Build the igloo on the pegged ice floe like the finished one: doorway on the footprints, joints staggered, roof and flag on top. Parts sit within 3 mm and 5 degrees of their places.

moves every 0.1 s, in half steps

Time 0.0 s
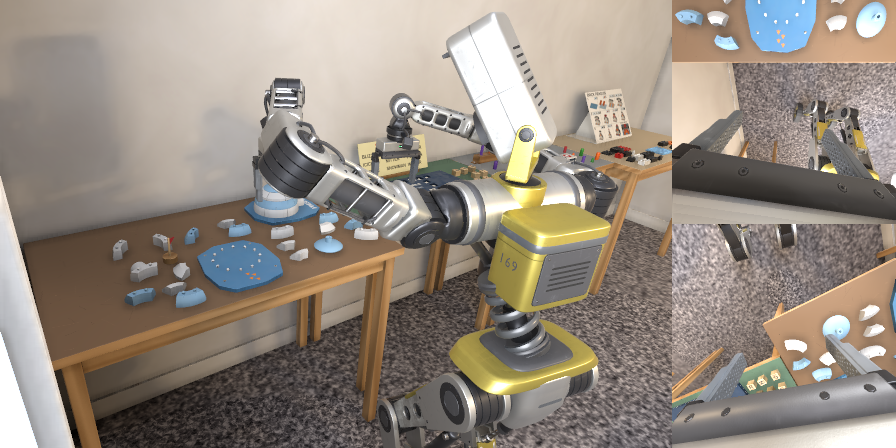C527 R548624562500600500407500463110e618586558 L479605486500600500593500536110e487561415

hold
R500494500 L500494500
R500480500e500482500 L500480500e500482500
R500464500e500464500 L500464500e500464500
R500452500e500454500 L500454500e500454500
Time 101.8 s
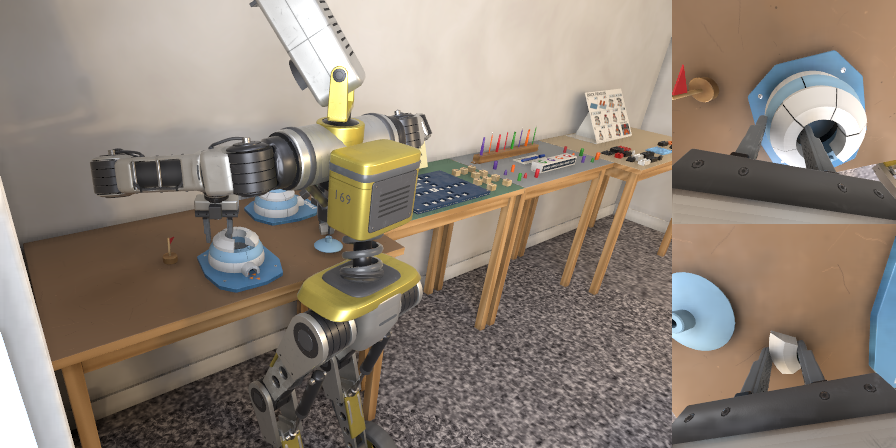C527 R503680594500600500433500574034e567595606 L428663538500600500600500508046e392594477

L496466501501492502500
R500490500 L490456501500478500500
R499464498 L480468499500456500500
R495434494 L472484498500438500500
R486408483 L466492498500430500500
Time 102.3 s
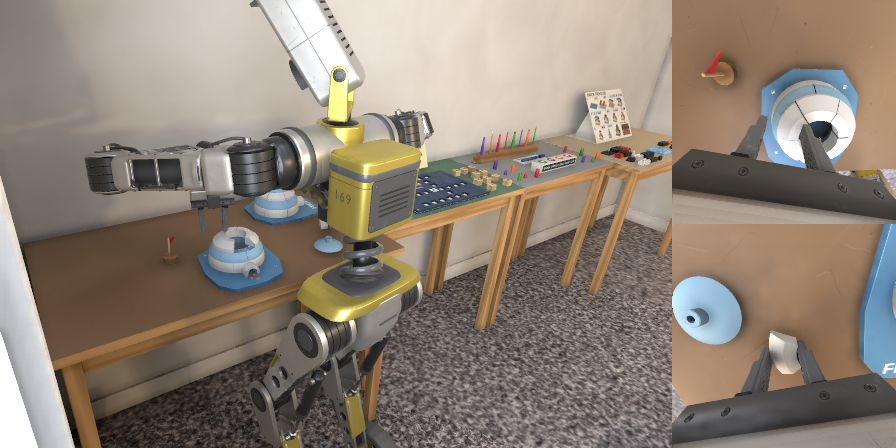C527 R502672593500600500433500574034e569592606 L424655538500600501593500538046e391591475

R474398470500502500500 L467494499500430500482e496496483
R454406450500504500500 L467498499500430500500e496494483
R437428430500504500500 L467498499500430500500
R424460415499504498500 L467498499500430500500
R419486406499506498500e369506513 L469500498500428500500
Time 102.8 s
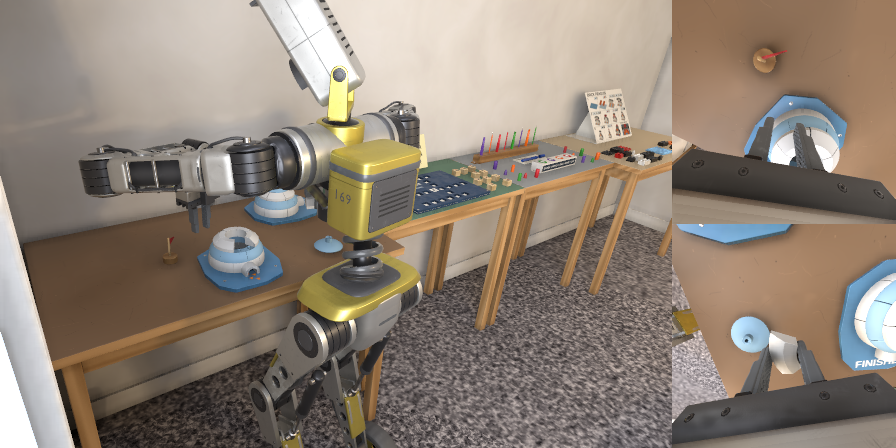C527 R489651578500600500435500576034e553588610 L415654538499600500550500587028e390591471

R415498405500506500500 L469500498500428500500
R415500405498506501500 L467500499500430500500
R416500406498504501500 L467500499500430500500
R416500406498504501500 L467502499500430500500
R416500403500506500500 L469502498500430500500e498498489
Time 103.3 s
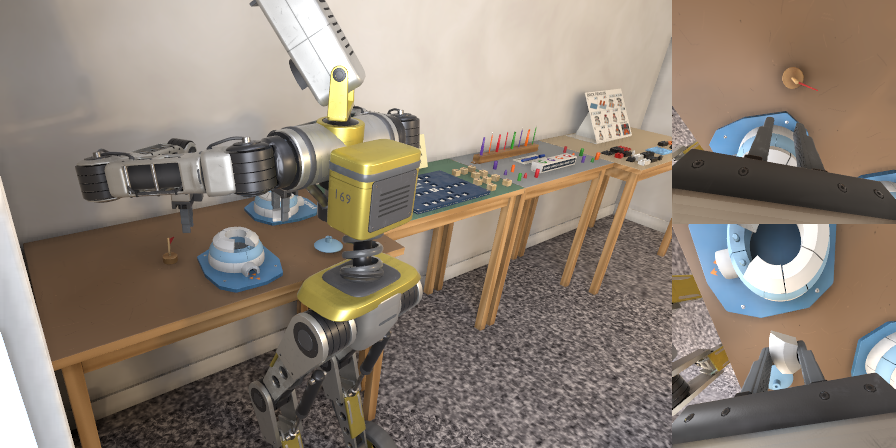C527 R466651552500600500439500579034e517592604 L407654537500600500486500599028e390592468

R417502405500506500500 L469502498500430500500e498494491
R421504412500504503500 L467502499500430500500
R433508426500504503500 L467502499500428500500
R451516447 L467506499500428500500
R472518468 L470508499501434502500
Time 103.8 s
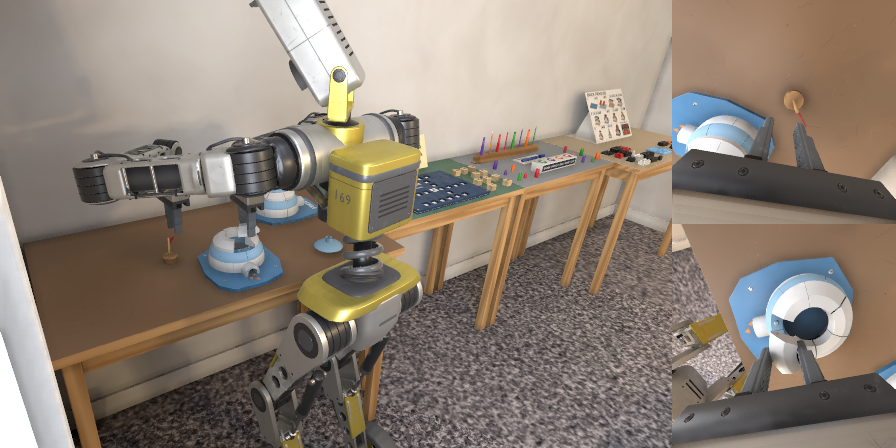C527 R448653531500600500443500582034e493595587 L398655537500600499428501569028e390593466

R488516486 L475512498501442502500
R496510498 L479512500500454500500
L484516500500468500500
L493516501500480500500
L497514500
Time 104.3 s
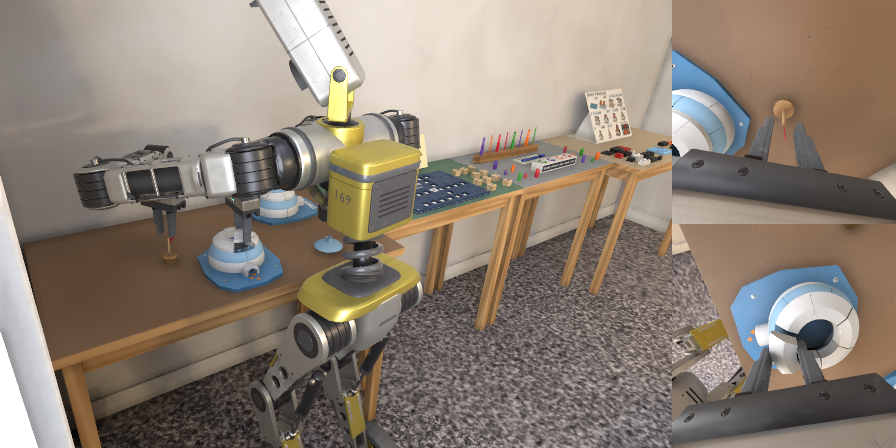C527 R446655529500600500443500582034e492596586 L393658537500600500408500538028e390595465

L500508500
R500500500 L500506500
hold
hold
hold
R500508500
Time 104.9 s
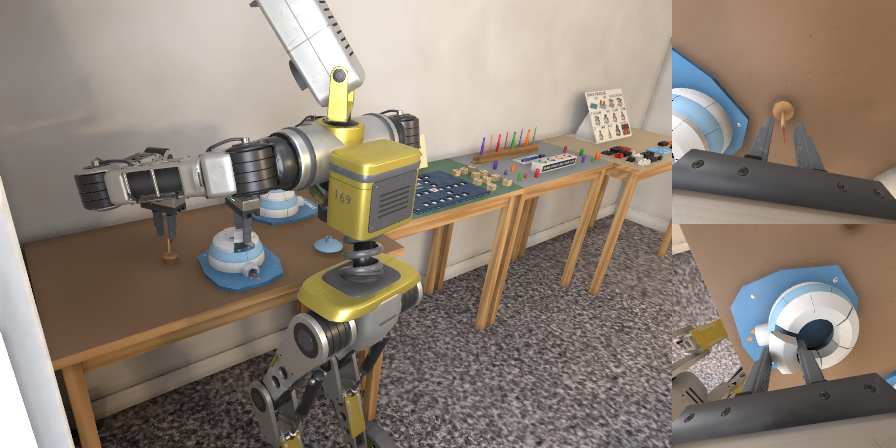C527 R446655529500600500443500582034e492596586 L393660537500600500407500536028e390595465

R500514500
R498518501
R497520503
R497520503
R498516504
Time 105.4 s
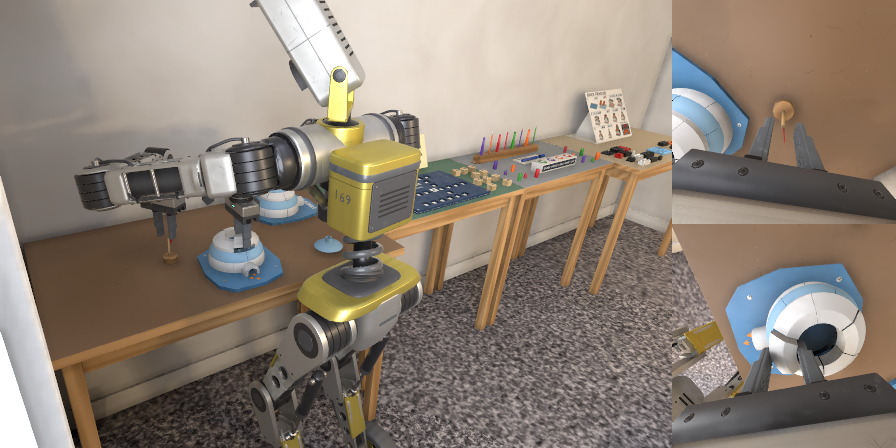C527 R446660530500600500443500582034e492599585 L393660537500600500407500536028e390595465

R500512503
R500508500
R500508500
R500510500
R500508500
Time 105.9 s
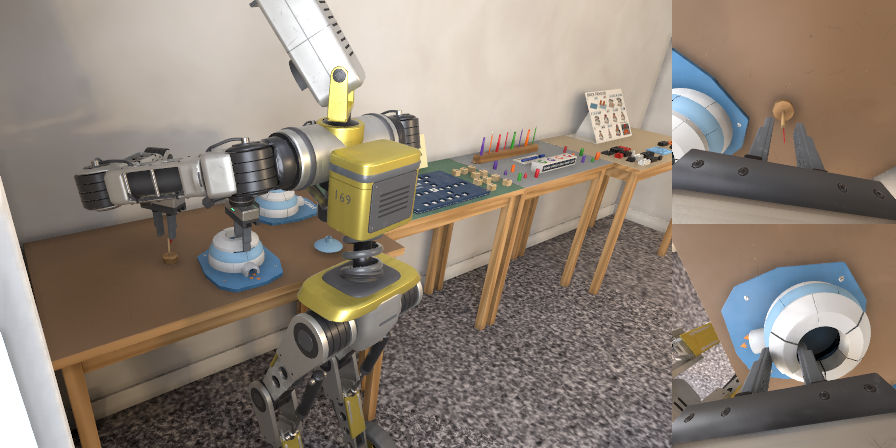C527 R446663530500600500443500582034e492600585 L393660537500600500407500536028e390595465

R500506500
R500504500
hold
hold
R500500500
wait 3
R500500500500500500512
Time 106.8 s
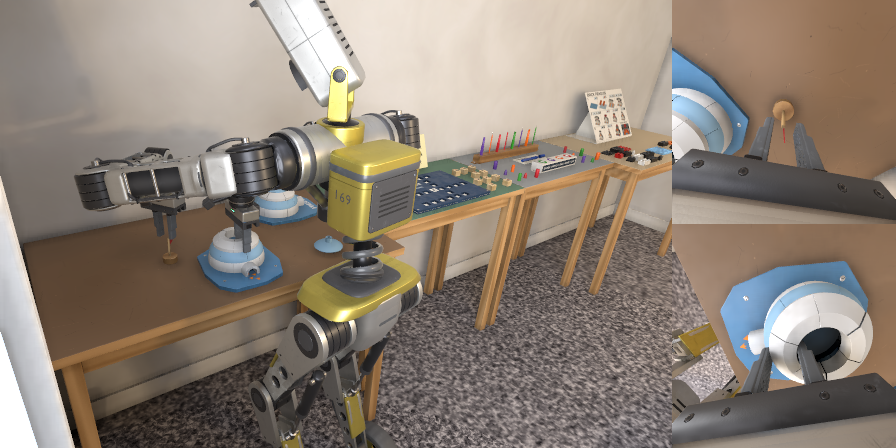C527 R446663530500600500443500582036e492600585 L393660537500600500407500536028e390595465

hold
R500502500
hold
hold
R500498500
hold
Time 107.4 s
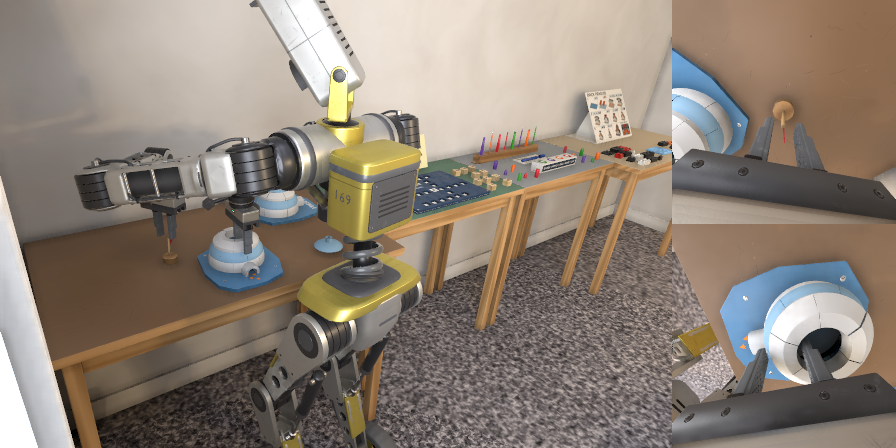C527 R446663530500600500443500582046e492600585 L393660537500600500407500536028e390595465

R500496500
R500486500
R500460500
R509444513
R535450546
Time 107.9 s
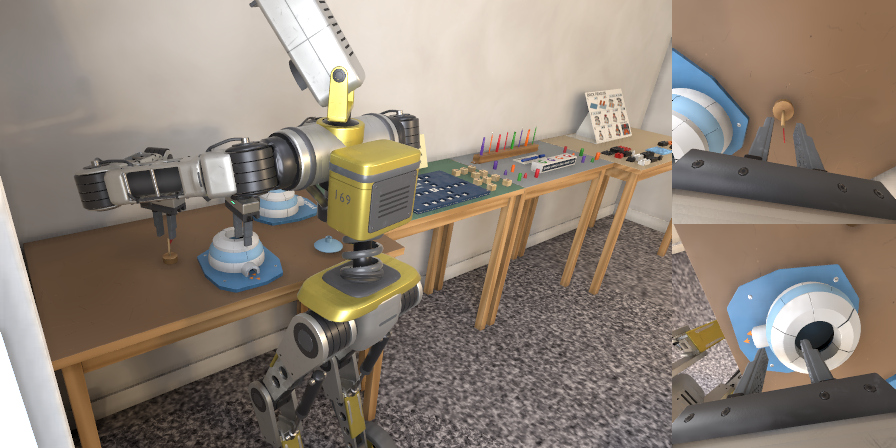C527 R447656531500600500443500582046e493597587 L393660537500600500407500536028e390595465

R557468578
R567484593
R570496593 L507492502
R571500594 L520474504500506500500
R571500597 L545464512500516500500
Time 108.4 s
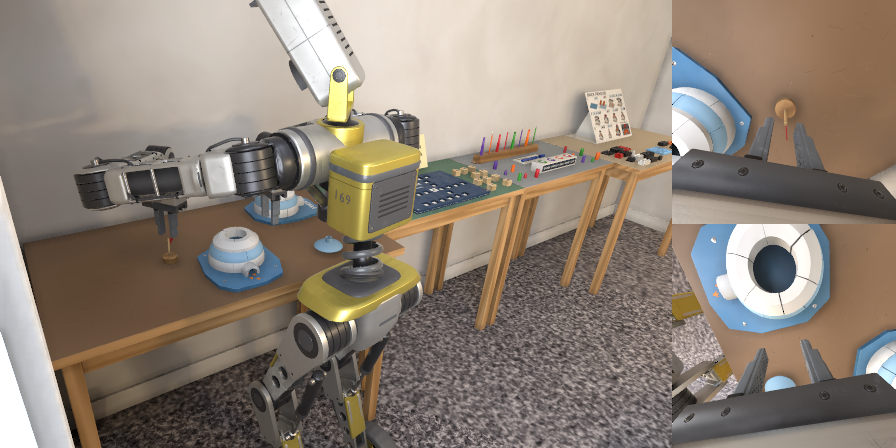C527 R464651555500600500443500582046e517593604 L395658537500600500407500538028e390595466

R570500596 L581472520500528500500
R570500596 L606486527500536500513
R570500596 L617496531500538500500
R571502597 L618500530500540500500e516504571
R571502594 L618500530500540500500
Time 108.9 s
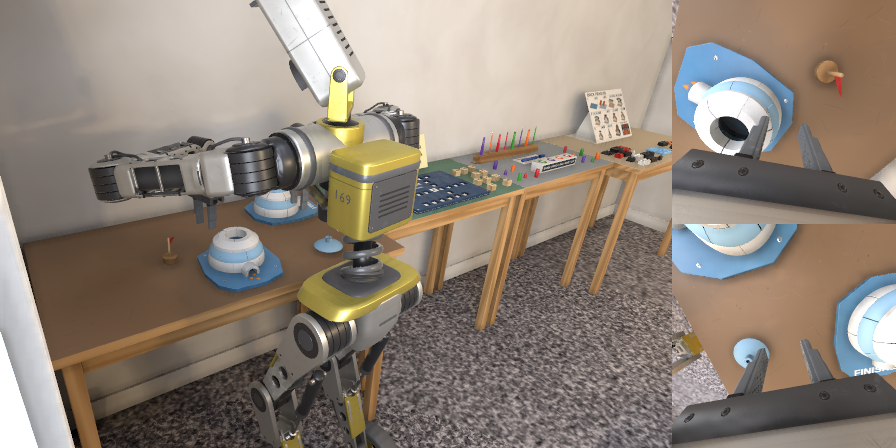C527 R482651581500600500442500582046e548589610 L422654544500600500424500565041e392595478

R571504594 L618498530500540500500
R570512596 L618500530499540498500
R563524588 L617502528499540498500
R549540569 L616500529502540499500e552504585
R535550546 L617500531502540499500e561500585
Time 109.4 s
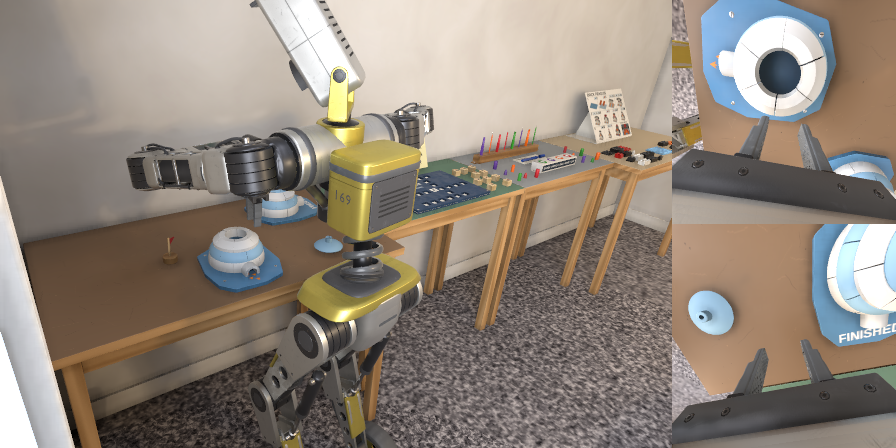C527 R499657604500600500443500582046e570588606 L454654553500600500454500589041e403598501

R519548525 L617500531500540500500
R508536509 L617500531500538500500
R500522503 L617500528502538499500
R499510498 L603502524502536499500
R499504498 L568504518500524500500
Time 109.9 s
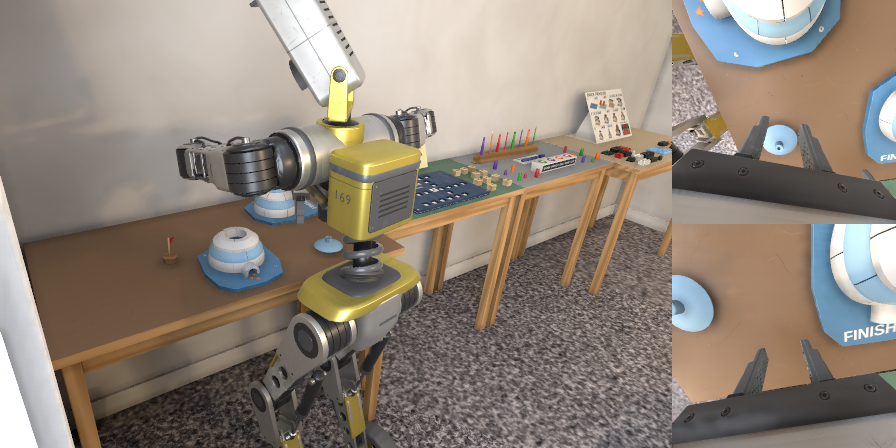C527 R502665608500600500443500582046e571590605 L484654561500600500488500599041e424599521

L539506511500514500500
L528506508500510497500
L529506506500508497500
L528506508500508500500
L528506508500510500500
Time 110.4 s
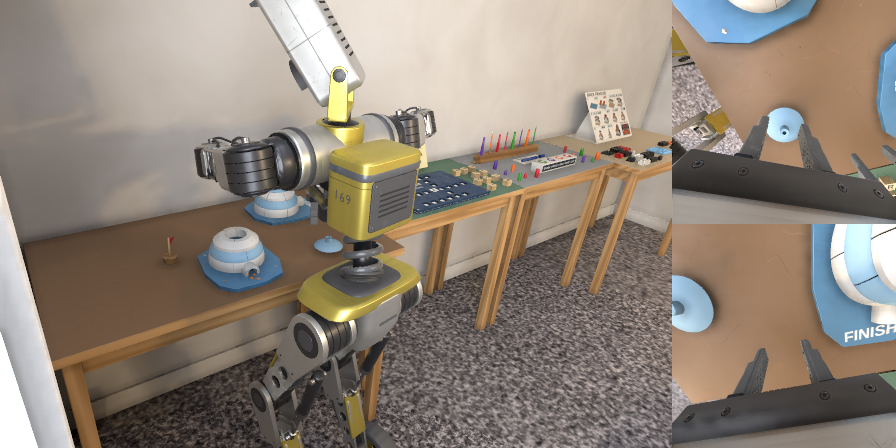C527 R502665608500600500443500582046e571590605 L493656563500600500498500600041e432600526

L528506508500510500500e525494513
Re498494501 L528510508500510500500
L528518508500510500500
L527528506502508499500
L527532506502508499500
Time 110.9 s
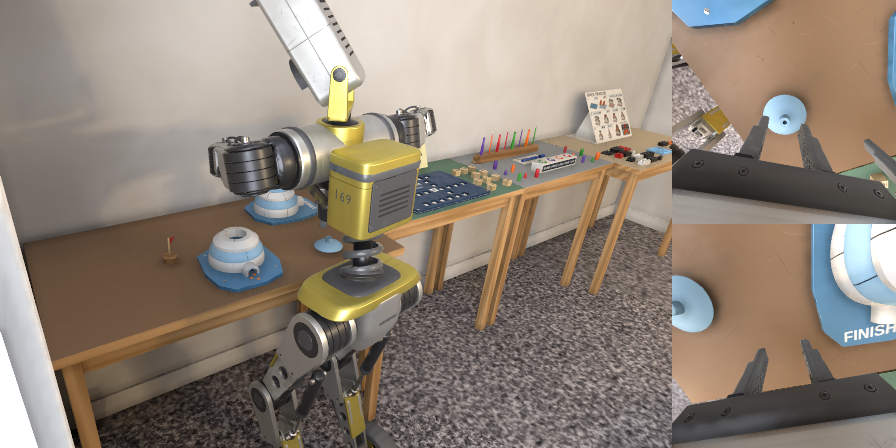C527 R502665608500600500443500582046e571590606 L501660565500600500507500600041e439600528

L525532505500508500500
L517534504500506500500
L507532502
L501524502
L500512500
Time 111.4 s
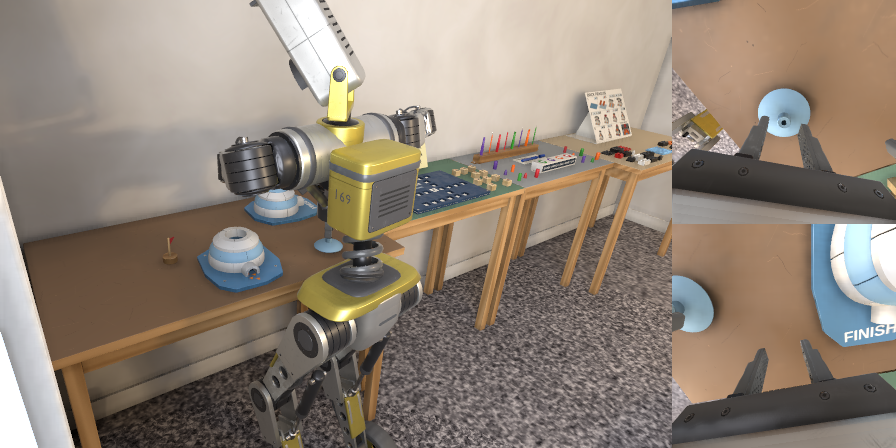C527 R502665608500600500443500582046e571590606 L504668566500600500512500599041e443604529

L500504500
hold
L500500500
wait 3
Le503526492
Le507548483
